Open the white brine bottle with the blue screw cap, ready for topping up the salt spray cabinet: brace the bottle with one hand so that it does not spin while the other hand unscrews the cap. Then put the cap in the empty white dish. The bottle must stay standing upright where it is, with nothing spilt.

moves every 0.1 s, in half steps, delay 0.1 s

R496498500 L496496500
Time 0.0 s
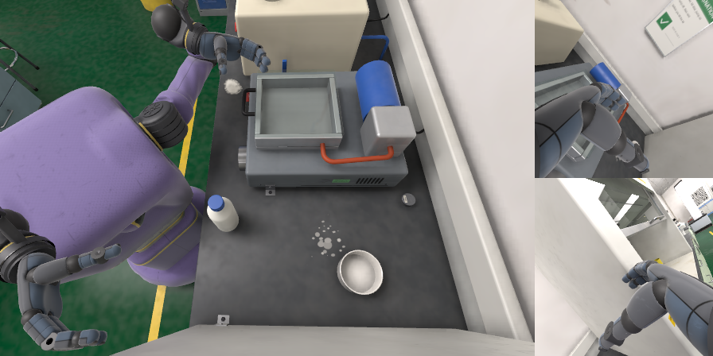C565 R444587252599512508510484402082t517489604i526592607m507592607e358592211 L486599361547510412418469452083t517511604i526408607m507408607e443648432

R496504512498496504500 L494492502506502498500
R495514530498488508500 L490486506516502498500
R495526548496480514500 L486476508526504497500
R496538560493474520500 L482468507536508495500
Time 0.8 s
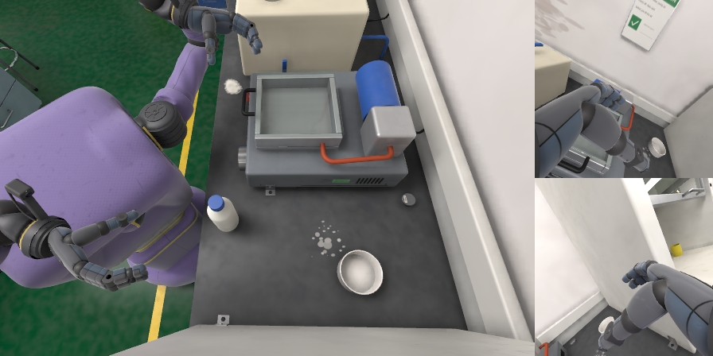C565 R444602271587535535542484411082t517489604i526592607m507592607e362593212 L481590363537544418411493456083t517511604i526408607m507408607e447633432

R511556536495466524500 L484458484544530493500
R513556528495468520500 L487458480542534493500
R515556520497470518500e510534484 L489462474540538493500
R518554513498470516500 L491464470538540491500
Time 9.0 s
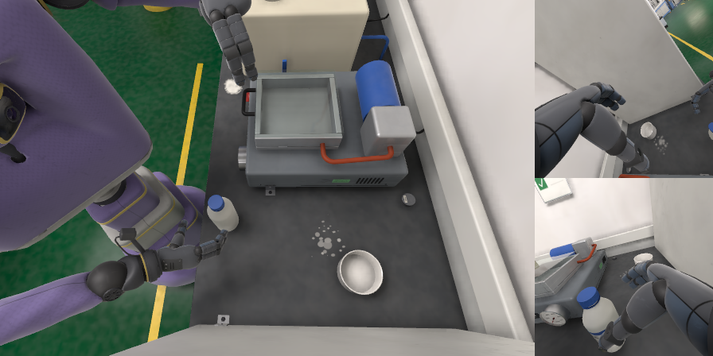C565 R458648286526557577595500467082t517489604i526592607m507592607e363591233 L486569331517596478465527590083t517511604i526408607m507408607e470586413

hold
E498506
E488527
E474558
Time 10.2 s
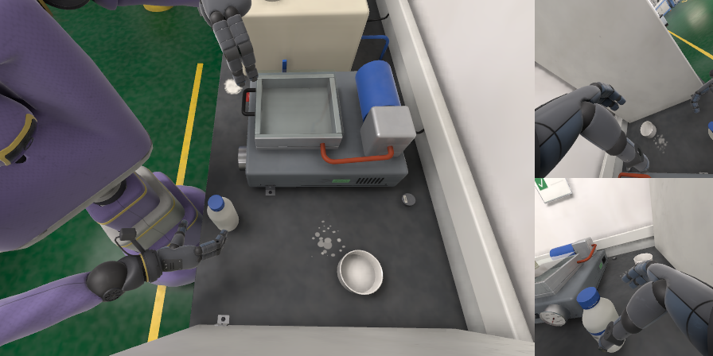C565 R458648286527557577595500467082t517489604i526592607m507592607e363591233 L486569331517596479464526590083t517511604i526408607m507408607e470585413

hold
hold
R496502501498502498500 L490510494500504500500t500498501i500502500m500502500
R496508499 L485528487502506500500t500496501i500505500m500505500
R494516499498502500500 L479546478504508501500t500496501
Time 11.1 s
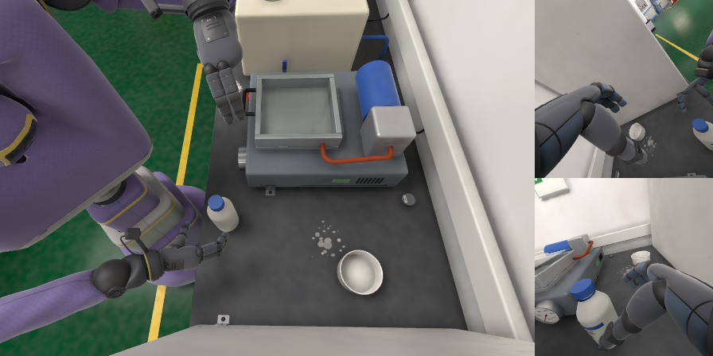C565 R457654286529559575593500465082t517489604i526592607m507592607e361597235 L480584324513597482473521594074t517504606i526414607m507414607e467591412

R498520509498502500500 L473564471507512503500t500503500i500501500m500501500
R500516510498502500500 L475564469507512503500
R501516512498502500500 L475564469507514503500e489532480
R503516516498502500500 L475564471507516503500
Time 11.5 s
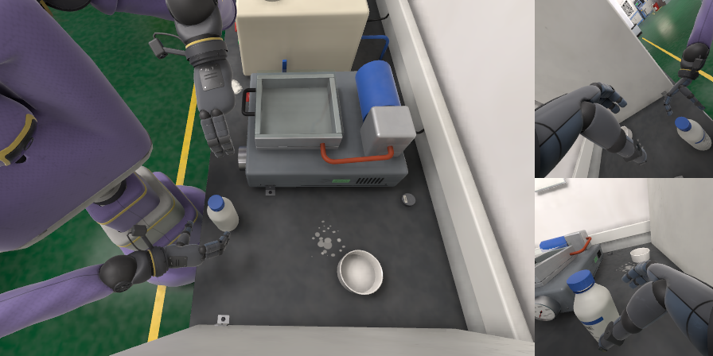C565 R458658288529560574593500463082t517489604i526592607m507592607e361601239 L475599317509599486482516597073t517504606i526416607m507416607e465597410

R504516520 L477566470507514503500
R505512521 L478566472507514503500
R505512523500502498500 L476566473507516503500
R508512525 L476564473507516505500
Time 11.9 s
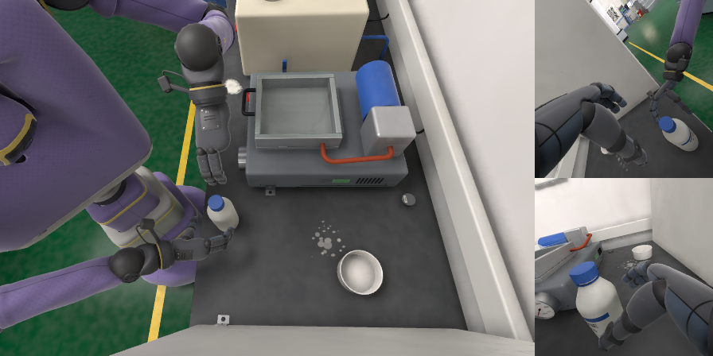C565 R460662292530561574593500463082t517489604i526592607m507592607e362604244 L470614311506599490493510599074t517505606i526416607m507416607e463603405

R508514529 L478564472507516505500
R508510529498500500500 L480558476509516502500
R508510527 L483552479507514503500
R507508523 L484542483505512503500
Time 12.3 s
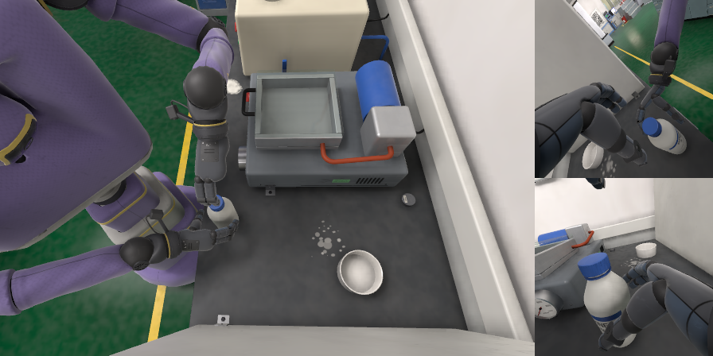C565 R462665298530561573592499462082t517489604i526592607m507592607e364607250 L466628305502600496505504600074t517505606i526416607m507416607e461608400

R505506521 L487534487504510501500
R504502518 L490524490504508501500
R503502512 L492516493502506502500
L493506497
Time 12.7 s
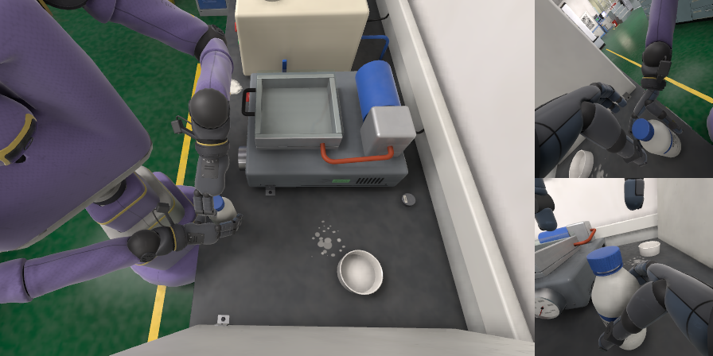C565 R464667302530561573592499462082t517489604i526592607m507592607e366608255 L464636303500600499512501599074t517505606i526416607m507416607e460611396

L496500501
hold
hold
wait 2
Rt500511501i500488500m500488500 L496512499t500490500i500511500m500511500
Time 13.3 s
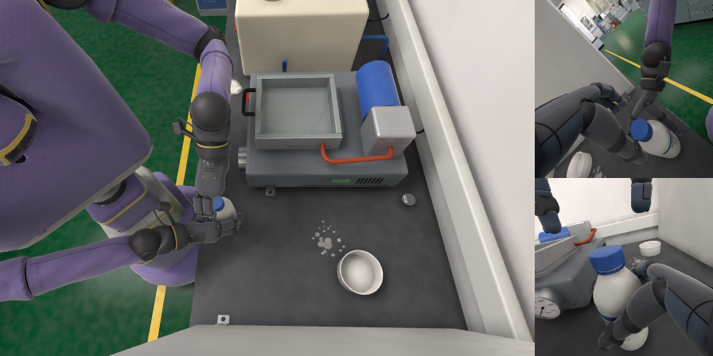C565 R464667302530562573592499462082t517489604i526592607m507592607e367608256 L464637303500600499513501599074t517505606i526416607m507416607e460611396

L493528497
Rt500512501i500488500m500488500 L493536497t500491499i500511500m500511500
R496496501t500512500i500489500m500489500 L494536499t500493499i500512500m500512500
Rt500506501i500496500m500498500 L494532499t500491500i500512500m500512500
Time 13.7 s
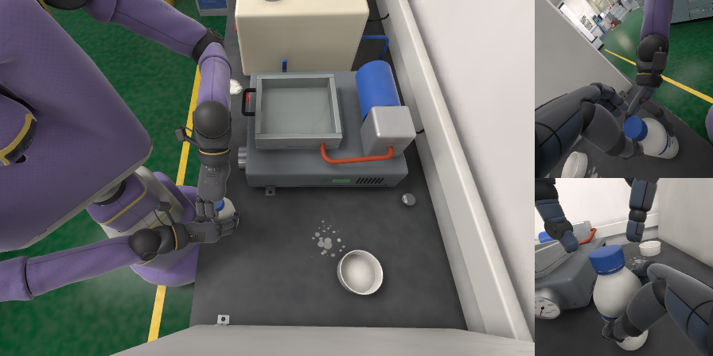C565 R464667302530562573592499462065t517500605i526580607m507580607e367608256 L463643302500600499513501599053t517495606i526427607m507427607e458612396

Rt501517501i500489500m500495500 L496522501t500489500i500512500m500512500
Rt502528499i500482498m500491500 L498510500t500490500i500506500m500506500
Rt502531498i500480498m500490500 L498500500t500491500i500506500m500501500
Rt501530497i500479497m500489499 Lt500498499i500504499m500503499
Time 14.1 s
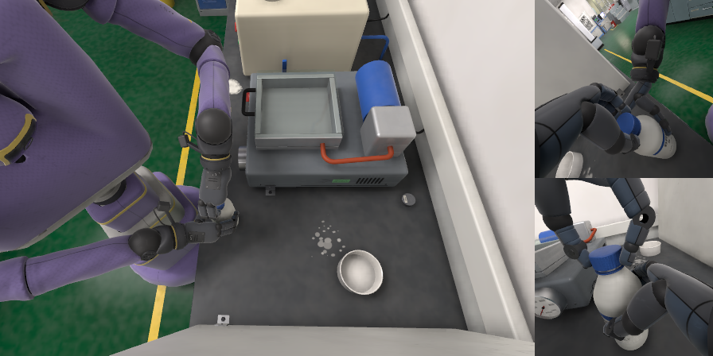C565 R464667302530562573592499462061t517502606i526580607m507580607e367609256 L463647302500600499513501599033t517486606i526437607m507437607e456614397

L498498500502500500500t501488497i500512496m500507498
Rm500488499 Lt502477494i500519493m500511497
Lt502473492i500520492m500511496
Lt502472492i500521492m500512497
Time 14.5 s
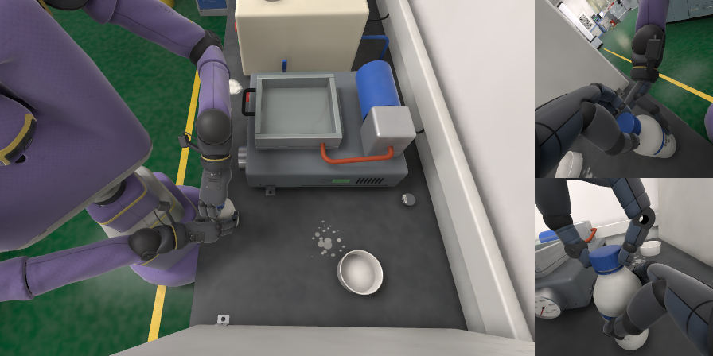C565 R464667302530562573592499462061t517502606i526579607m507579607e367609256 L463648302500600500513500599030t517485605i526440606m507440606e456614397

hold
hold
hold
L498498500500474500500
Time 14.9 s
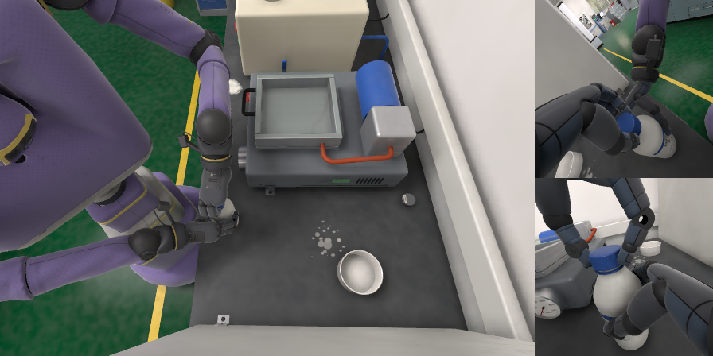C565 R464667303530562573592499462061t517502606i526579607m507579607e367609256 L463648302500600500513500599029t518485606i526440607m507440607e456614397

L498498500500444500500
L497498503500424498500e439546493
R496498499 L498498502502412498500
L500500502502406500500
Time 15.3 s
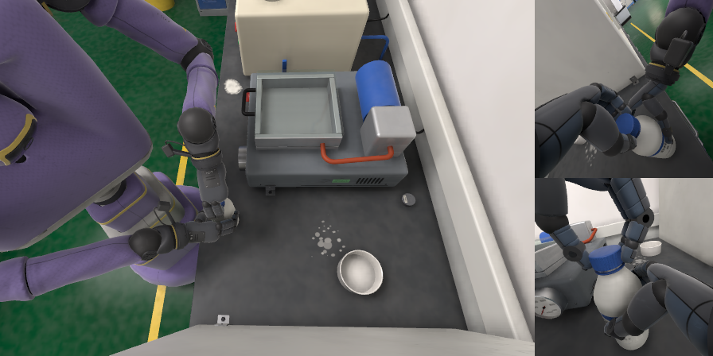C565 R464667303530561573593499463061t516503606i526579607m507580607e367608256 L463647302500600499470501595029t512484605i526440607m507440607e449619397

L500500502500406500500
L498500502502404498500t505473492i500519492
L498500502502406498500
L497502503502408500500e446520422
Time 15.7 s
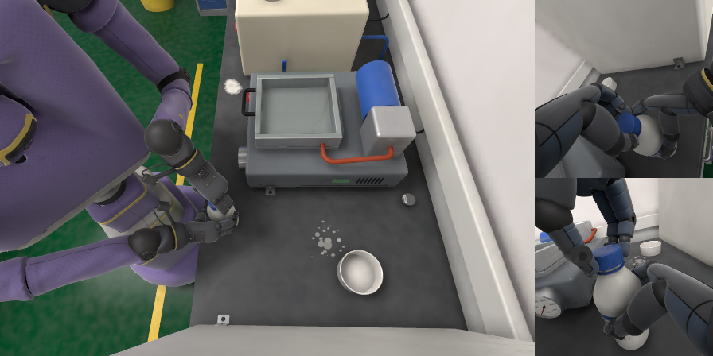C565 R464667303530562573593499462061t517503606i526579607m507579607e367609256 L463647302501600499415501553029t516485606i526440607m507440607e431630386

L497500503502408500500e469508423
L497500503502420500500
L496502501502434500500
L496500501502462500500
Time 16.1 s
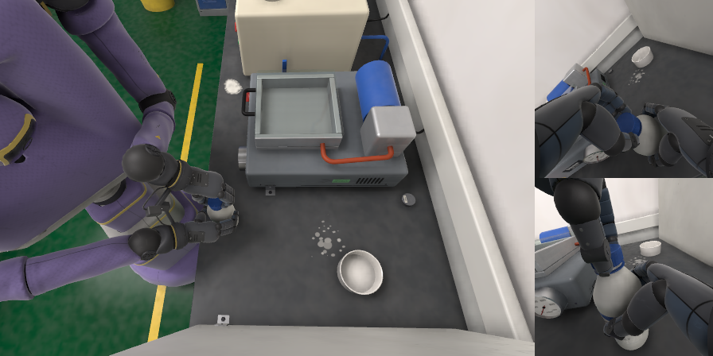C565 R464667303530561573593499462061t517502606i526579607m507579607e367609256 L463647302501600500400501491029t517485606i526440607m507440607e422633370

hold
hold
L498498502500500500500
L498498500
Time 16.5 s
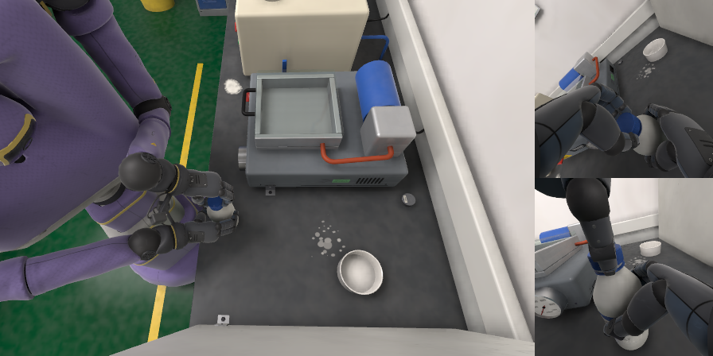C565 R464667303530561573593499462061t517502606i526579607m507579607e366609256 L463647303501600500402501480029t517485605i526440607m507440607e419633365

hold
hold
Lt502477494i500516494m500509497
Lt501490499i500507498m500504499
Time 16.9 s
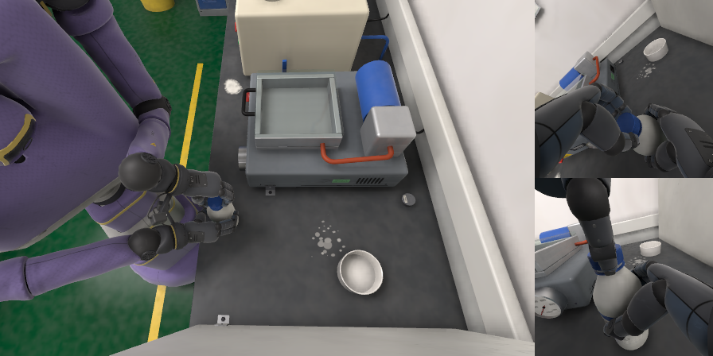C565 R464667303530561573593499462061t517502606i526579607m507579607e366609256 L463647303501600500402501479029t517485605i526440607m507440607e419633365

Lt500501500i500499500m500499500
Lt500503500i500497500m500497500
Lt500504500i500495500m500495500
Lt500508500i500489500m500489500
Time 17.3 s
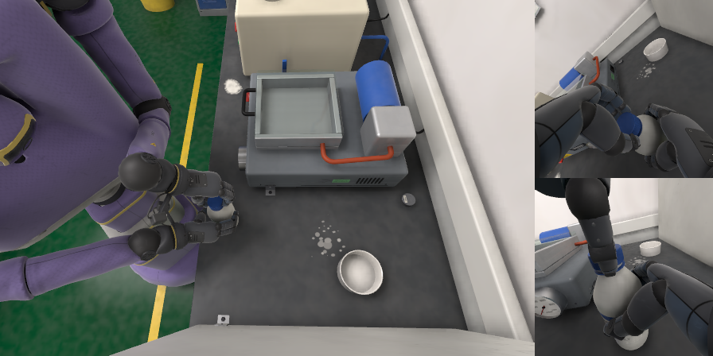C565 R464667302530561573592499462061t517502606i526579607m507579607e366609256 L463647303501600500402501479034t517487606i526438607m507438607e419633365

Lt500506500i500489500m500492500
Lt500502500i500494500
hold
Lt500498500
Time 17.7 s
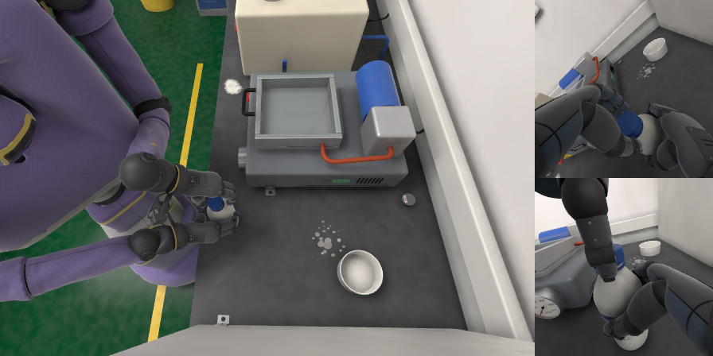C565 R464667302530562573592499462061t517502606i526579607m507579607e367609256 L463647303501600500402501480048t517492606i526428607m507428607e419633365

L498496500500504500500
L498498500502530500500
L498500500500562500500
L498500502500588500500i500501500e548492586
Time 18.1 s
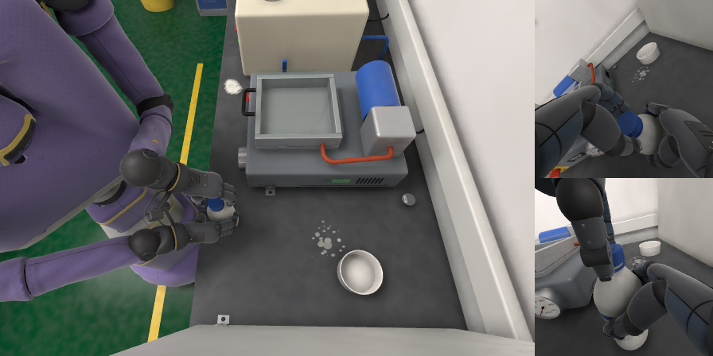C565 R464667302530561573592499462061t517502606i526579607m507579607e367609256 L463647302501600501400501496047t517491606i526429607m507429607e420633367

L497498503500604500500
L496498501500610500500
L498496498498612502500e593450586
L498496498498608502500
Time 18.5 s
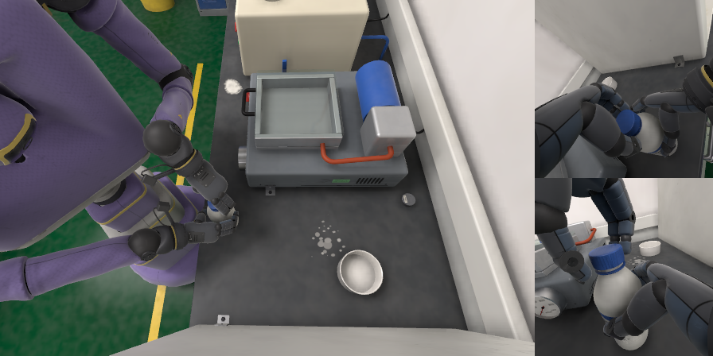C565 R464667302530562573592499462061t517502606i526579607m507579607e367609256 L463647303502600501426501568046t517491606i526429607m507429607e433629387

L500494500498604502500
L498494500498596502500
L500494500498588500500
L500496498498562500500
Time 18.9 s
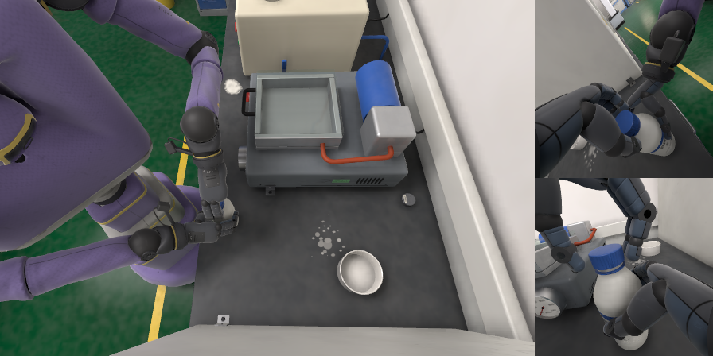C565 R464667302530562573592499462061t517502606i526579607m507579607e367608256 L463647303501600500493500600046t517491606i526429607m507429607e453615398

L500496498498528502500
hold
L498496500500500500500
Lt500499500i500501500m500501500
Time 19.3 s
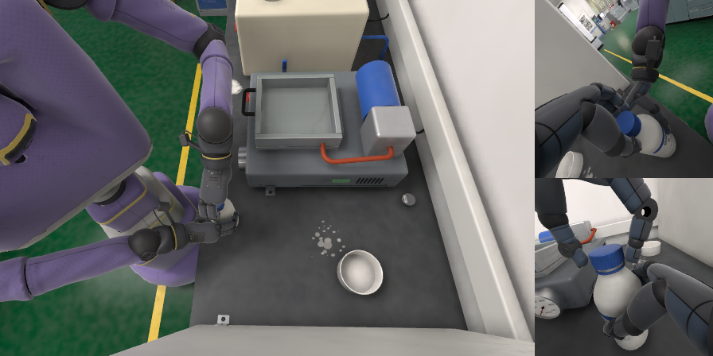C565 R464667302530562573592499462061t517502606i526579607m507579607e367609256 L463647303500600499513501599046t517491606i526429607m507429607e459611398

Lt500488500i500512500m500512500
L496498501
Lt500489500i500511500m500511500
Lt500501499i500501499m500501499
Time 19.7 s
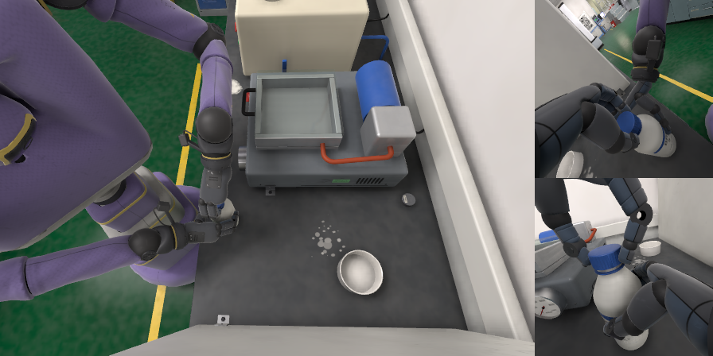C565 R464667302530561573592499462061t517502606i526579607m507579607e367609256 L463647303500600499513501599032t517484606i526437607m507437607e459611398

Lt501489498i500508497m500504498
Lt502478494i500515494m500508497
Lt502472492i500519493m500511497
Li500519493m500510497
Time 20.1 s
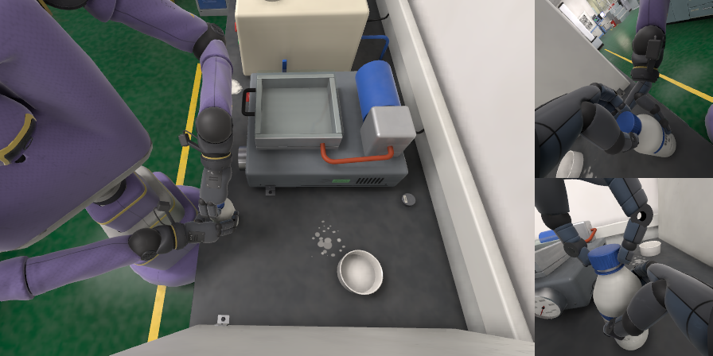C565 R464667302530562573592499462061t517502606i526579607m507579607e366609256 L463647303500600499513501599030t517483605i526437607m507437607e459611398

L496498501500484500500t503472491i500521492m500512496
L496498501502456500500
L496498501502432500500t504475493i500519493m500511497e452540496
L498498500500418498500t505473491i500521492m500512496
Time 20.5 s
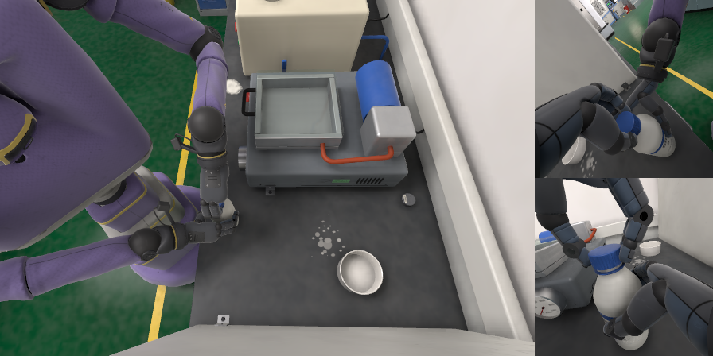C565 R464667302530562573592499462061t517502606i526579607m507579607e366609256 L463647303500600500491500600029t515482605i526438606m507437606e457613399

L498500500500410498500
L498500502502406498500
L497500503502406498500
L496500501502406500500
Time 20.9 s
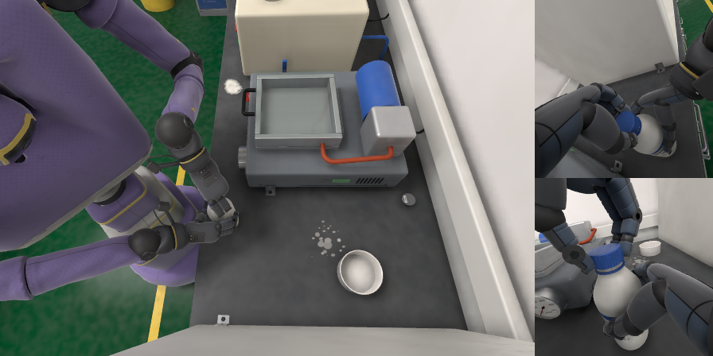C565 R464667302530562573592499462061t517502606i526579607m507579607e367608256 L463647302501600500431501572029t516482605i526438606m507438606e441624393

L496500501502406500500
L496500501502408498500
L497500503502414498500
L497500503502424500500
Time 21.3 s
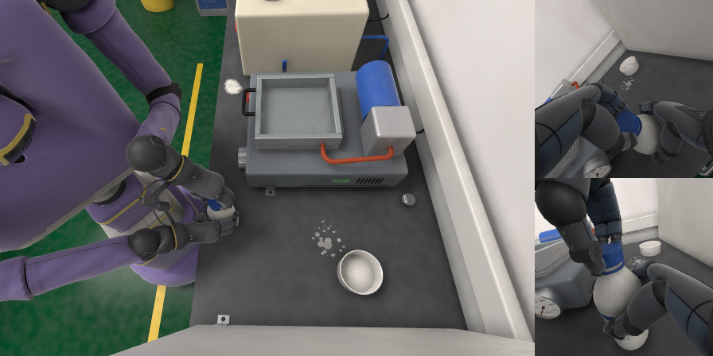C565 R464667302530562573593499462061t517502606i526579607m507579607e367608256 L463647302501600500401501511029t516482605i526438606m507438606e425632376

L496500501502450500500
L498502500502478500500
hold
L498500502t506472491m500512497
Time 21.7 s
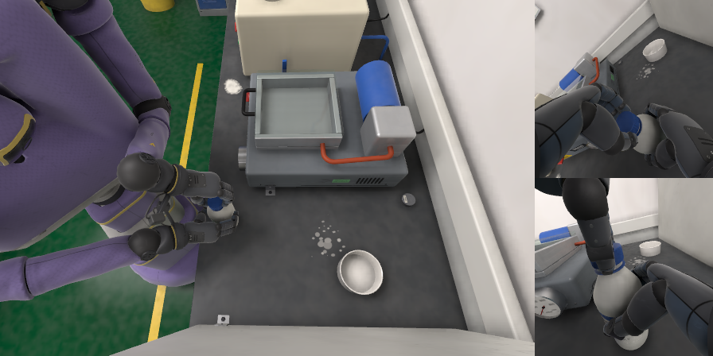C565 R464667302530561573592499462061t517502606i526579607m507579607e367609256 L463646302501600500402501480029t516482605i526438606m507438606e419633365

L498498500500500500500
hold
hold
hold
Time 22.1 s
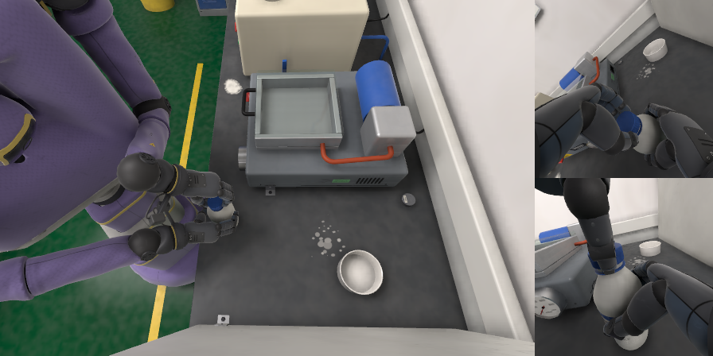C565 R464667302530561573592499462061t517502606i526579607m507579607e367609256 L463646302501600500402501479029t517483605i526438606m507438606e419633365

hold
L498498500
hold
hold
